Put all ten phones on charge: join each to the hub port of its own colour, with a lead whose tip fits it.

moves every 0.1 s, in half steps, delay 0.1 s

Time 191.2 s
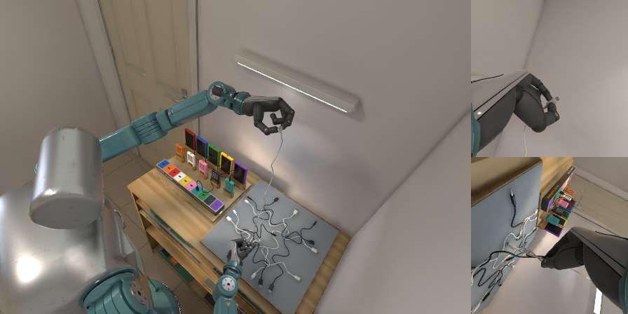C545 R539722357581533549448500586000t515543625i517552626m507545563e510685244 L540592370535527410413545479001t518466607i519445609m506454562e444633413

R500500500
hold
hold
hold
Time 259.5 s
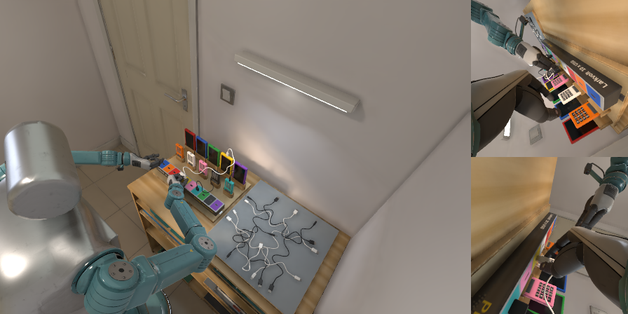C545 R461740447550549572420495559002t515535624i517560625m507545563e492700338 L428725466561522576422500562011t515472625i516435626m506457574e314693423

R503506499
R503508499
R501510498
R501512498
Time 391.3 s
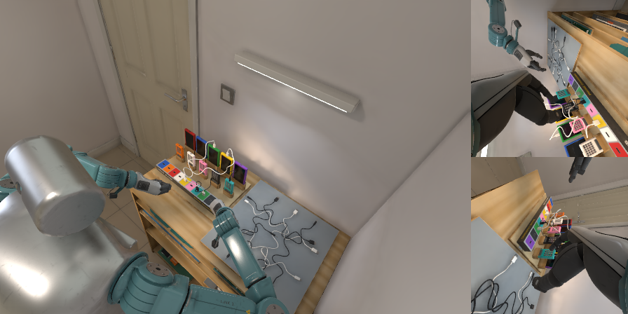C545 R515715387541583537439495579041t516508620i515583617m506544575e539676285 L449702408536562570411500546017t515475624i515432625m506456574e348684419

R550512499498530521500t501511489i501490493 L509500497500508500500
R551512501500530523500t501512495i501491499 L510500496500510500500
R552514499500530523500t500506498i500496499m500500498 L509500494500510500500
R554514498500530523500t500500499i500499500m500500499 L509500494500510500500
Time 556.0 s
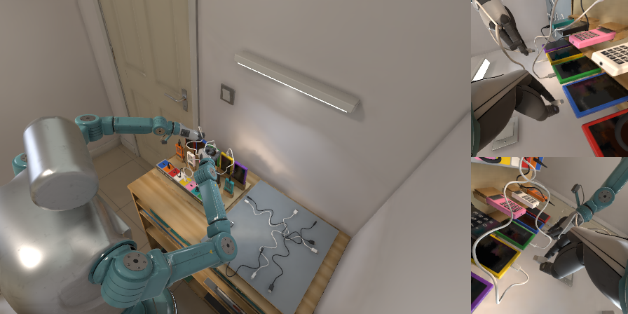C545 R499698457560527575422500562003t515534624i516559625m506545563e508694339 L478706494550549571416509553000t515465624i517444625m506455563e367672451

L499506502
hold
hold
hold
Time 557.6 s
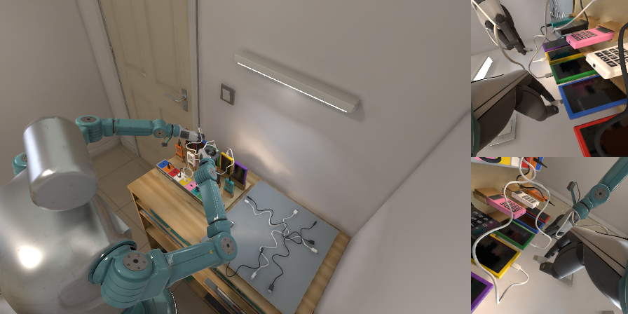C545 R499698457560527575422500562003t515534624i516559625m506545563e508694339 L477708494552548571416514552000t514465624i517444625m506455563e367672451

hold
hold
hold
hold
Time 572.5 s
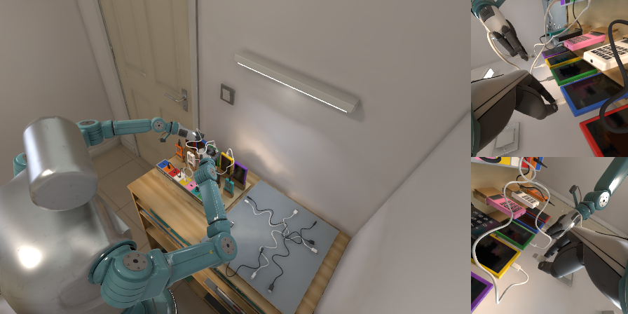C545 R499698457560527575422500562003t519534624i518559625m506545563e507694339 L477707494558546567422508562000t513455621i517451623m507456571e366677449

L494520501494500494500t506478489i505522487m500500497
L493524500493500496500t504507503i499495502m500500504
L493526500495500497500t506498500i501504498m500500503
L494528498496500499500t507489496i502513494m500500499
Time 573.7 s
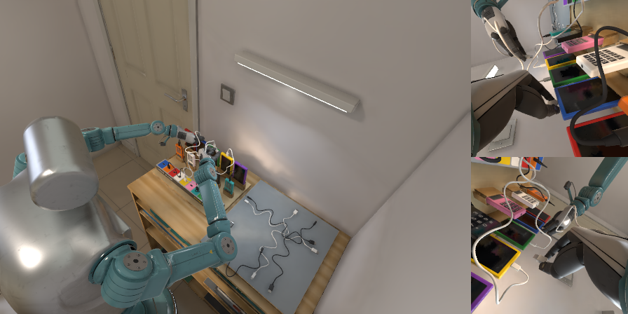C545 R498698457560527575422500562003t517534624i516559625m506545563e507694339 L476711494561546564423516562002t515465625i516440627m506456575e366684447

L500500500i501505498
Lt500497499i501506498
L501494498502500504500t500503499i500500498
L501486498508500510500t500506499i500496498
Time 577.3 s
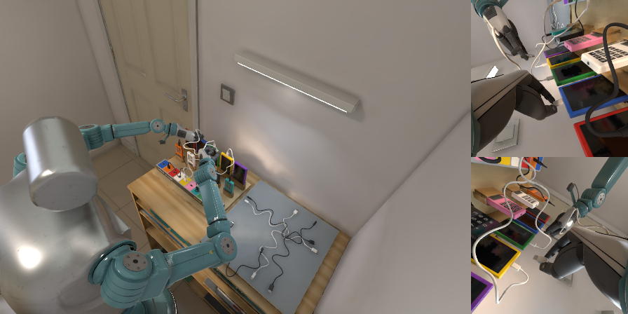C545 R498698457560527575422500562003t515534624i516559625m506545563e507694339 L476708494560546565423513562000t511462623i516442626m506456569e365681448

Lt505490497i502513495
L498510499t504497499i501506497m500500501
L498504499t504506500i500497499m500501504
R500496500499500502500 L497496498t504510501i499493500m500500505
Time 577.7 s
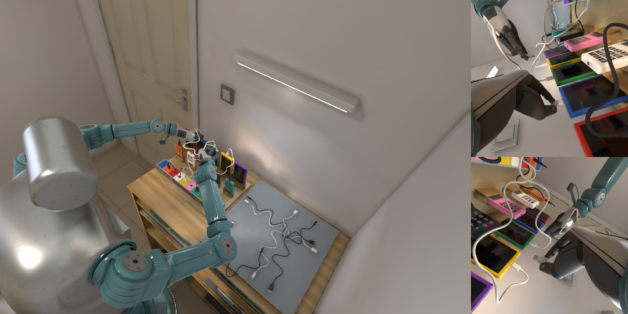C545 R498698457560527575422500562003t515534624i516559625m506545563e507694339 L476708494560546565423513562000t511462623i516442625m506456568e365681448

R498486499496500502500 L493484493t504510501i499493500m500501504
R497474498494500506500 L488468485499500502500m500500502e477462513
R496462495490500508500 L484456477501500506500t500502500m500500501e472442517
R496450492486500510500 L481442471501502510500e473428518
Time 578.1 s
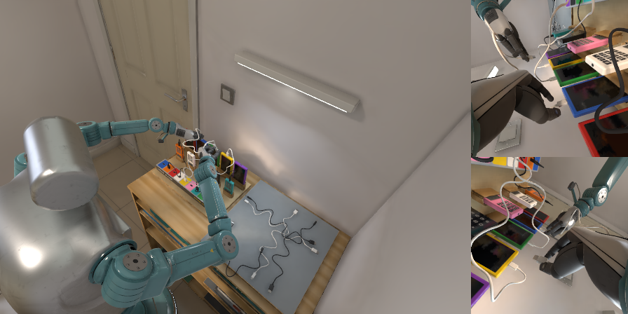C545 R498695457559530575422500562003t515534624i516559625m506545563e509692339 L474705492560547565423512562011t515472624i515435625m506457574e362677450

R494442491485500512500 L481432471501502513500
R493446493485500512500 L485430476502500516500
R494456494488500511500 L491438482500500514500
R497470498493500507500 L495454487499500512500
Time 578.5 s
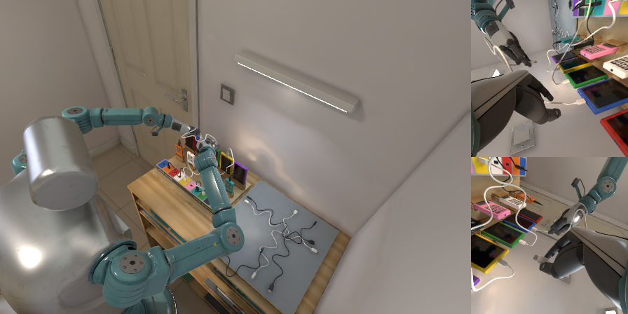C545 R497684455557542571422500562003t515534624i516559625m506545563e512682343 L470692487556551565422505563012t515472624i515434625m506456574e357662453

R498482499495502504500 L497472493500500507500
L499486497
Li500501500
hold
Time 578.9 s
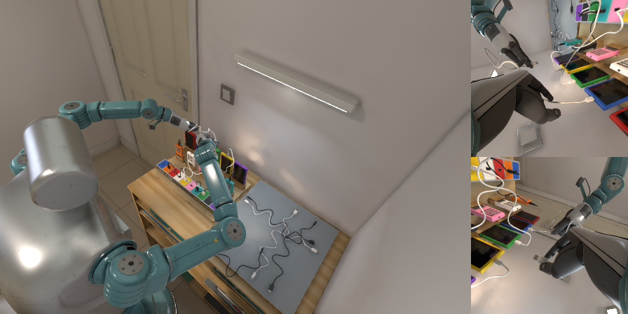C545 R496680455555547569422500563003t515534624i516559625m506545563e513678344 L469685485552554566422500562012t515472624i515434625m506456574e357658453

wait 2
Lm500500501
B501507506
B501521519
B502536533
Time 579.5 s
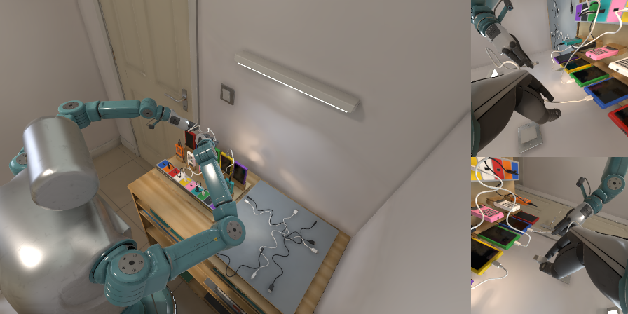C545 R494680457554547569421499562003t515534624i516559625m506545563e512678346 L467685486551554566421500561012t515472624i515435625m506457575e356658454

Li500501500 B503547543
B503551547
Lm500500499 B502548544
B502538535
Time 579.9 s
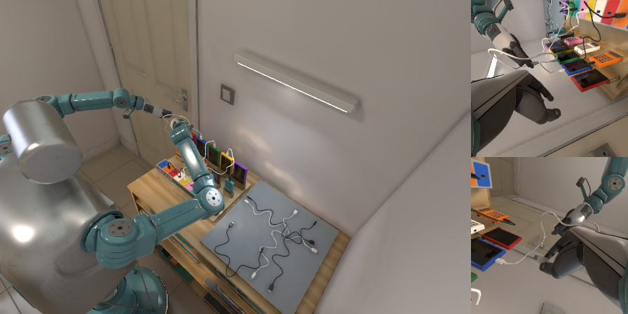C545 R460680482545547576414500551003t515534624i516559625m506545563e495678372 L429685508543554572414500551012t515472624i515435625m506456575e327658460

B501523522
L506500497500500503500i500499500 B500508508
hold
hold
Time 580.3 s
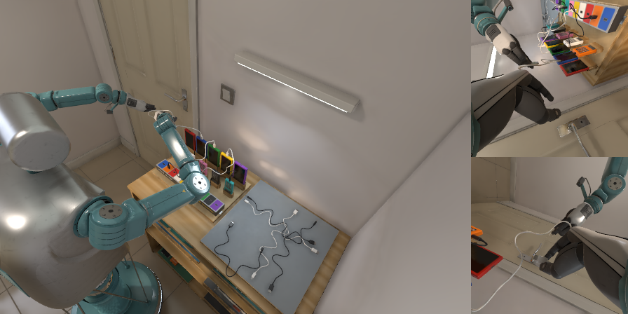C545 R444680491541547578411500546003t515534624i516559625m506545563e482678387 L412685515538555574411500546012t515472624i515435625m506456574e308658462

R500500500500498500500
hold
hold
hold
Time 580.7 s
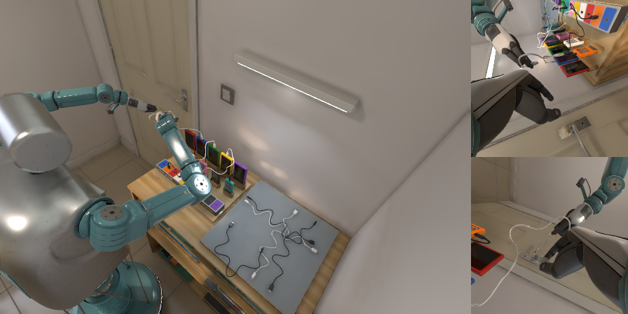C545 R445680491540547578411500546003t515534624i516559625m506545563e483678386 L413685515538555574411500546012t515472624i515435625m506456574e309658462

R499504499497502503500 L497502497
R494508497493502504500 L492506491500502500500
R489516491487504507500 L486512483500506500500
R486522489483506511500 L480514477500508500500
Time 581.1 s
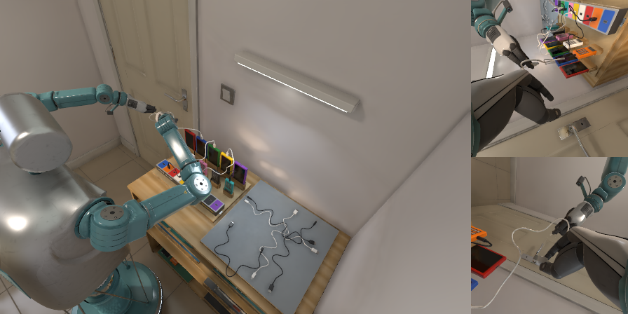C545 R444682490540551576412500547003t515534624i516559625m506545563e483678386 L412686513539555574412500547012t515472624i515435625m506456574e308658462

R482530487476510515500 L476518470500510500500
R479534484470512518500 L472524466500510500500
R476536484469512520500 L469526463500512500500
R476538484470512521500 L468526462500512500500
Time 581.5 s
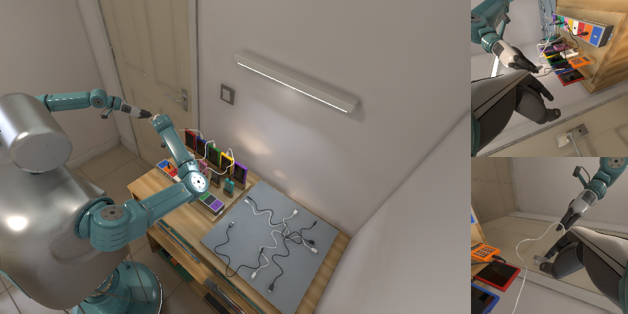C545 R440689486538568562415499553003t515534624i516559625m506545563e480678388 L407690507544555571415499553012t515472624i515435625m506456574e301660459

R477542483472512520500 L469526463501512499500
R477544480474510517500 L472528463501512499500
R476552476482508510500 L475534469503510497500
R472560472493506501500 L479540473506508494500
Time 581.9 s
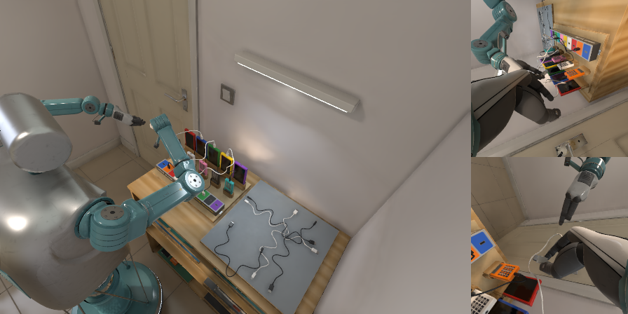C545 R435699482533583545420499560003t515534624i516559625m506545563e476680391 L400696499551553568420500560012t515472624i515435625m506456574e293663455

R468572464507504493500 L482550479510504490500
R468582462517504486500 L486556483514502489500
R469586463523500480500 L490560487516502487500
R476584470527498476500 L494562489516502487500
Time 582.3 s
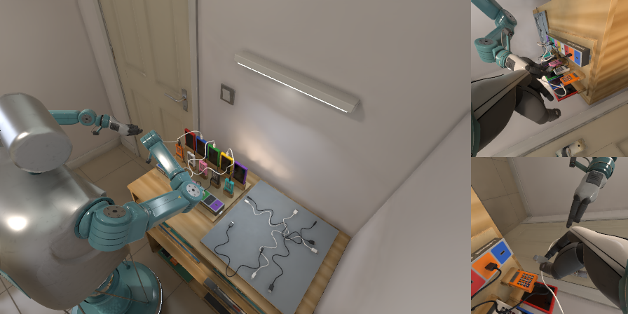C545 R429714475539578548422500563003t515534624i516559625m506545563e475690386 L397706495556544570422500563012t515472624i515435625m506456574e288669451

R485578482527496476500 L493564490517500486500
R494568494526496475500 L494560491518500487500
R504554504521496476500 L493556493516500490500
R507540510517494480500 L492546494513500490500
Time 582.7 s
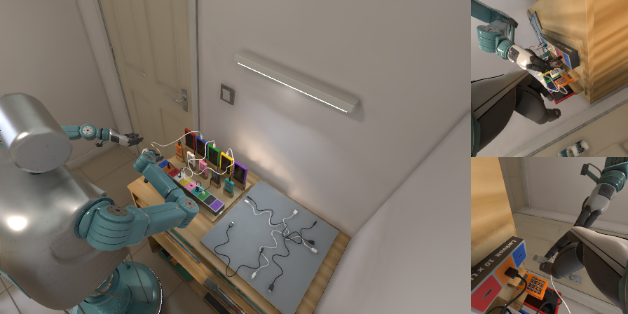C545 R427729472550559563421503561003t515534624i516559625m506545563e472702377 L396719493560530574422500563012t515472624i515435625m506456574e286685443

R508528509511496486500 L493532496510498493500
R506518506506498492500 L497522497507498496500
R504508504 L499510499
R501502501501500499500
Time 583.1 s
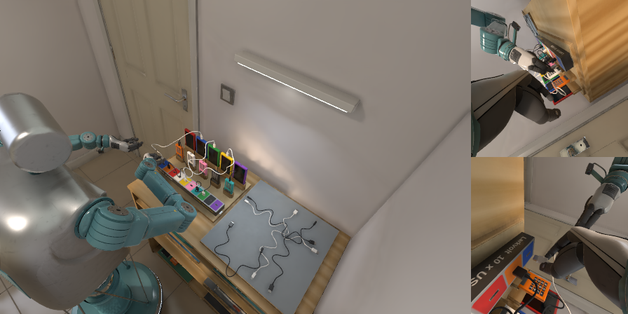C545 R428734474554550568420506559003t515534624i516559625m506545563e470706375 L395725492561523576422500562012t515472624i515435625m506456574e288698435

R500500500
hold
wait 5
R503498500 L501500499
hold
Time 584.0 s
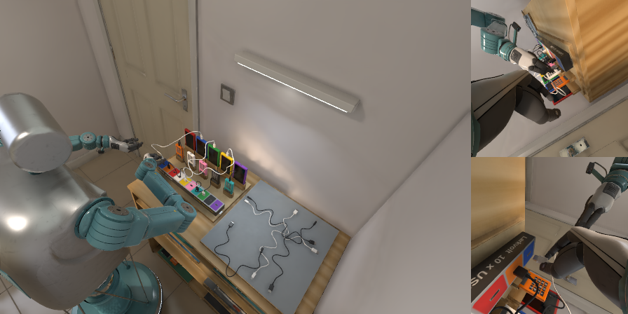C545 R428735474554550568420506559003t515534624i516559625m506545563e470706374 L395725492561522576422500562012t515472624i515435625m506456574e288699434

hold
hold
R500512500510496513500
R500522497518494521500
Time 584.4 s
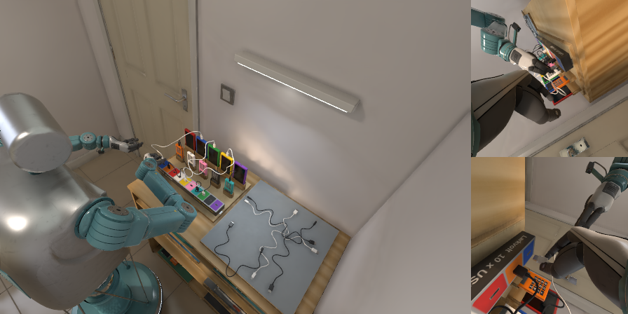C545 R428734474553549569419504559003t515534624i516559625m506545563e470706374 L395725492561522576422500562012t515472624i515435625m506456574e288699434

R503522494514494517500
R500512497507498507500
R501510499506500506500
R501508499504500507500
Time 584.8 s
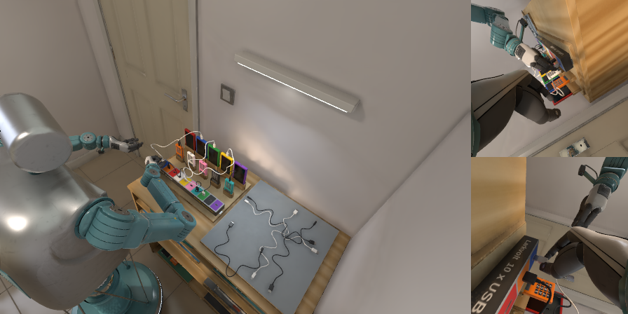C545 R428738474546548574418490557003t515534624i516559625m506545563e470710368 L395725492561522576422500562012t515472624i515435625m506456574e288699434

R503506497503500506500
R501506499 L501500501
hold
hold
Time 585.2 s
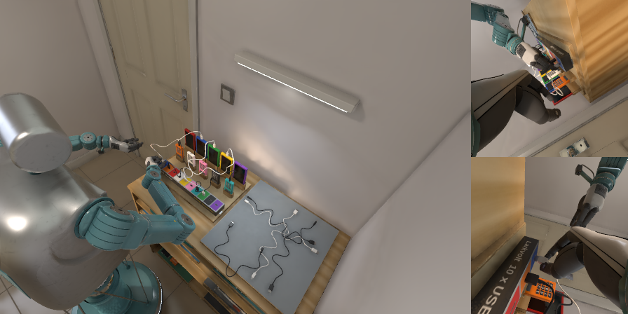C545 R428738473544548576418486556003t514534624i516559625m506545563e470712366 L395725492561522576422500562012t515472624i515435625m506456574e288699434

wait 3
R500506500
R499508501
R499510501
hold
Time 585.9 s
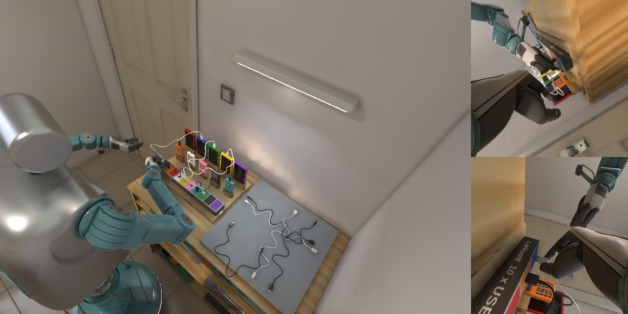C545 R428739474544548576418486556003t514534624i516559625m506545563e469712366 L395725492561522576422500562012t515472624i515435625m506456574e288699434

Rt507523491
hold
hold
R503508500500500500500
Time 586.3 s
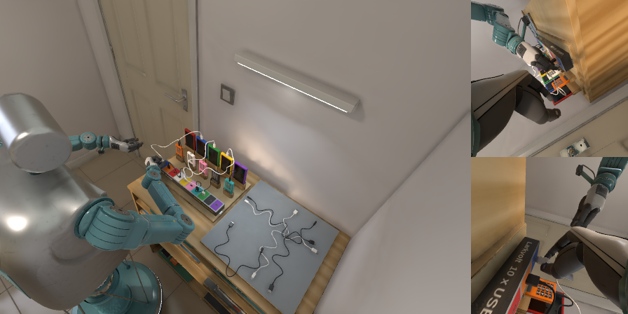C545 R428739474544548576418486556002t513534624i516559625m506545563e469712366 L395725492561522576422500562012t515472624i515435625m506456574e288699434

R503510500
R501512499499500501500
R501514499499500501500
hold
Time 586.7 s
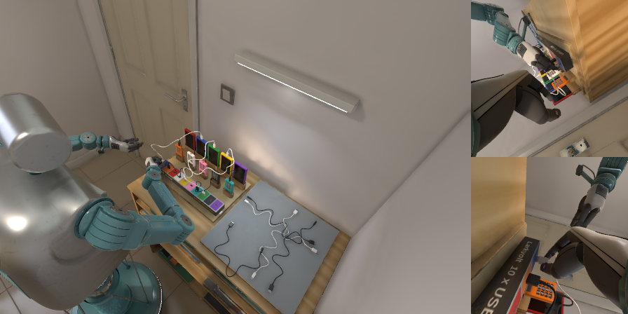C545 R428739474544547576418486556002t513534624i516559625m506545563e469713366 L395725492561522576422500562012t515472624i515435625m506456574e288699434

R501514499
hold
hold
R501514501t509529487i506471485
Ri506470484
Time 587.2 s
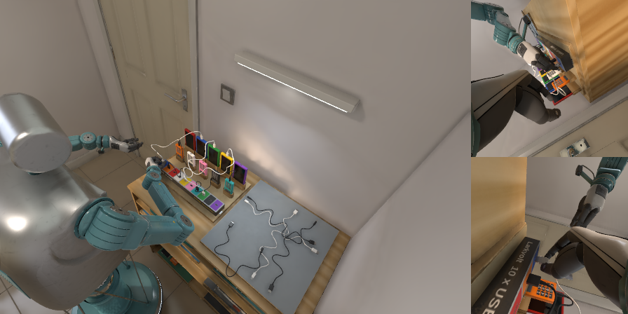C545 R428739474544547577418485556002t513535624i516559625m506545563e469713365 L395725492561522576422500562012t515472624i515435625m506456574e288699434

R501516499t509530486
R499516496
R500516497t510530486i506470484
R501516499
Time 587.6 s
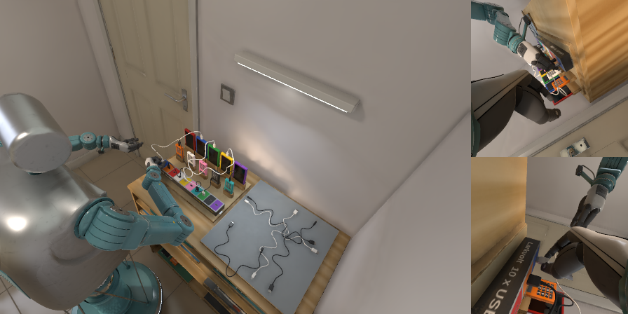C545 R428739474544547577418485556002t513535623i516559625m506545563e469713365 L395725492561522576422500562012t515472624i515435625m506456574e288699434

hold
hold
R503516500t511531486i507468483
R506516500
R504516499496500499500
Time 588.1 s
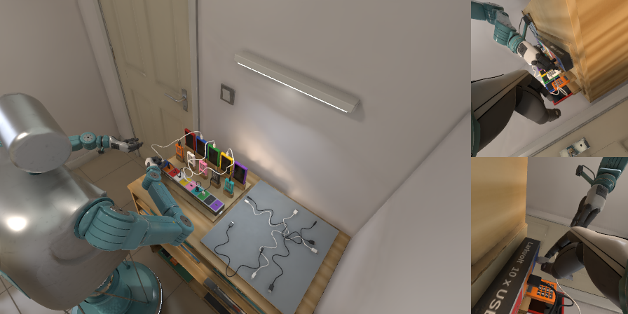C545 R428740474544547577418485556002t513535623i516559625m506545563e469713365 L395725492561522576422500562012t515472624i515435625m506456574e288699434

R501516496
hold
R503518500
Rt511532485
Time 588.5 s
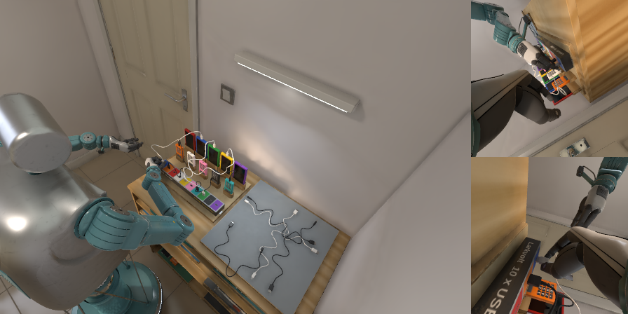C545 R428740473544547577418486556002t513535623i516559625m506545563e469713365 L395725492561522576422500562012t515472624i515435625m506456574e288699434

hold
R503516497
hold
hold
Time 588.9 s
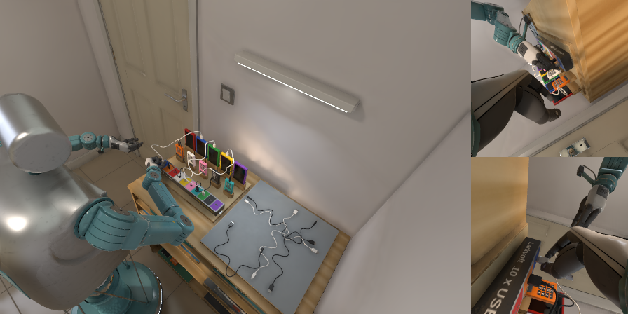C545 R428740474544547577418486556002t513535623i516559625m506545563e469713365 L395725492561522576422500562012t515472624i515435625m506456574e288699434

hold
R501510501t508520492i504479491
R499504501t501503499i500496499
Rt500499500i500501500
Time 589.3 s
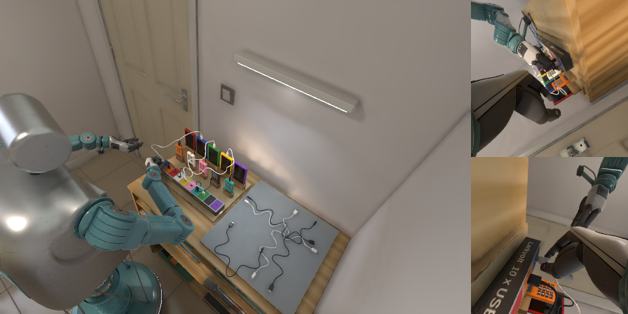C545 R428739474544548576418486556003t514534623i517560625m506545563e469713366 L395725492561522576422500562012t515472624i515435625m506456574e288699434

R500504500497502500500t500499500i499501500
R500496500496504493500t501499500i500501500e503490514
R497488500493508487500t501498500i500502500
R496482499490510484500t501495500i500504499m500499503
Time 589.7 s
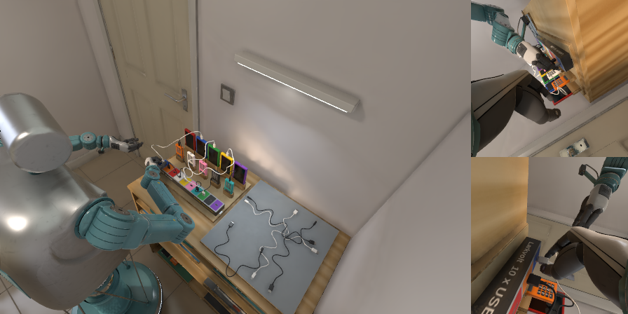C545 R428739473549548573420492559006t513532624i516562626m506545563e469711368 L395725492561522576422500562012t515472624i515435625m506456574e288699434

R494482497492508486500i499505499m500500504
R497490500496506490500t501497501i499502500m500498505
R500496500m500499506
Rm500500504
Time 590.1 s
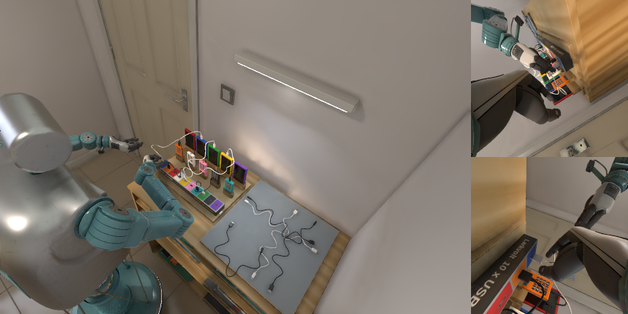C545 R428736473555547569422500563012t514528624i515566625m506543568e468710371 L395725492561522576422500562012t515472624i515435625m506456574e288699434

R500500500t501500500m500501504
Rm500501503
hold
Rm500500502
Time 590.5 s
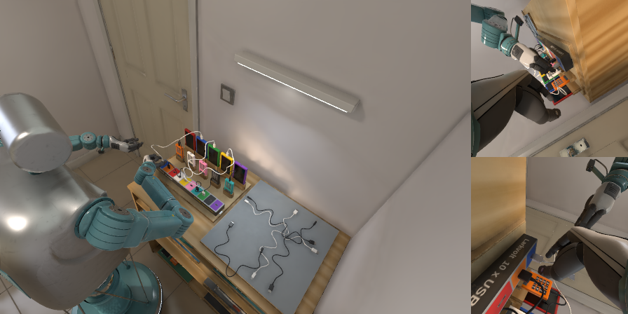C545 R428736473555547569422500563012t515528624i515566625m507544572e468710371 L395725492561522576422500562012t515472624i515435625m506456574e288699434

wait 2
R500500500501500504500t500505500i500495500m500500501
R500500500506500509500
R501500499t500505500i501495500
Rt500504500i501495500
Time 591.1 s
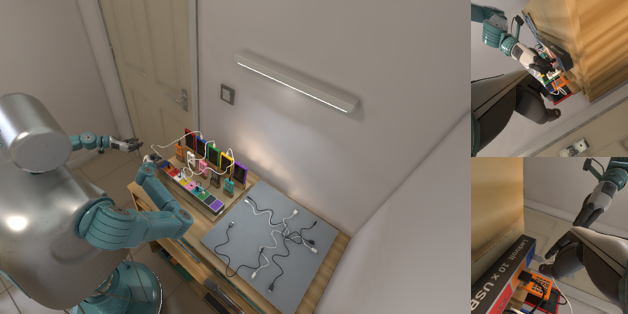C545 R428736473554547570422495563006t515532624i515562625m507543574e468711370 L395725492561522576422500562012t515472624i515435625m506456574e288699434

R503504497501500501500t500504500i501495500
R504508496504500504500t500504500
R504510496507500507500t501510497i502490497m500500499
R504514496506500509500t502521492i504479491m500500497
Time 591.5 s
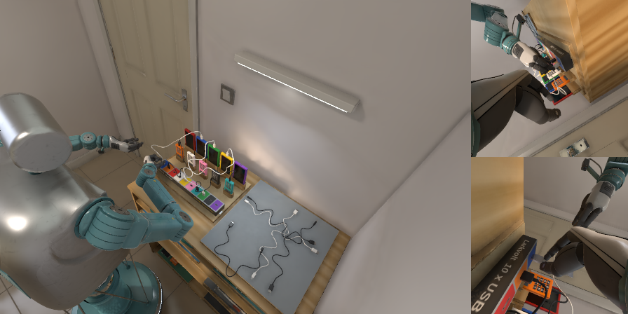C545 R428737473552547571422492562000t515536624i516558626m507544574e468712368 L395725492561522576422500562012t515472624i515435625m506456574e288699434

R504514496503500506500t503522490i504476489
Rt503518492i502479490m500500497
Rm500500497
Rt503516493m500500497
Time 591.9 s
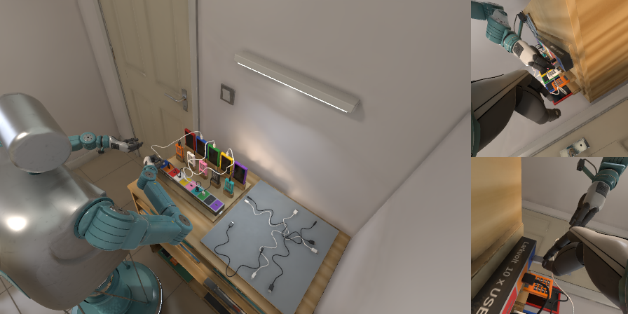C545 R428737472550546573422487562000t514542622i516555625m507544571e467713366 L395725492561522576422500562012t515472624i515435625m506456574e288699434

Rt503512496i503484494m500500497
R506512500t503507498i502488496m500500497
R510514501499500501500t502502500i501493498m500500497
R513516501500500503500t502501500i501494498m500500499
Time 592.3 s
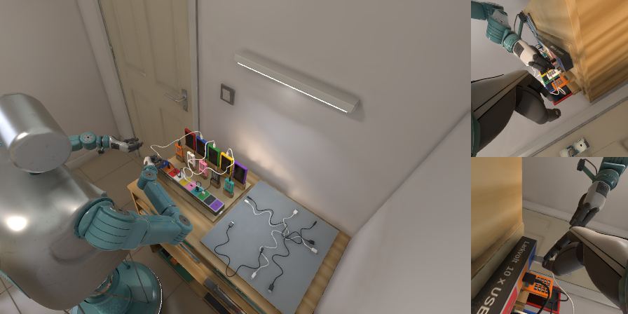C545 R428737472550546573422487562000t513542623i516555625m507544567e467713366 L395725492561522576422500562012t515472624i515435625m506456574e288699434

R513520499501502504500m500500501
R509522497501502504500i501493498
R507522496500502503500
Rm500500499
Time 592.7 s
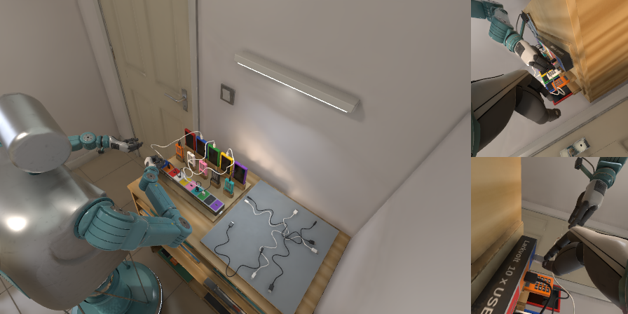C545 R429738472549545575423482561000t513542623i516556626m507544567e467715364 L395724492561522576422500562012t515472624i515435625m506456574e288699434

Rt502502500
Rt502501500i501493498
R506516500t502499500i501495498
R506518500497502503500i501495499m500500501
R506520500t502498501i501496499m500500502
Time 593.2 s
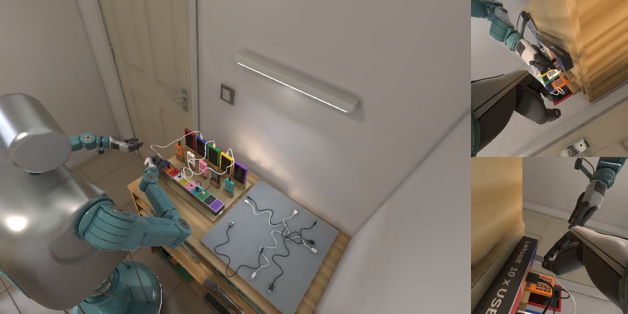C545 R429738472548545575423482561000t513541623i516556626m507544566e467715363 L395725492561522576422500562012t515472624i515435625m506456574e288699434

R506522500t502501500i501494498
R507524499497500500500
Rt503499501i501495499
Rt503499501i501494499
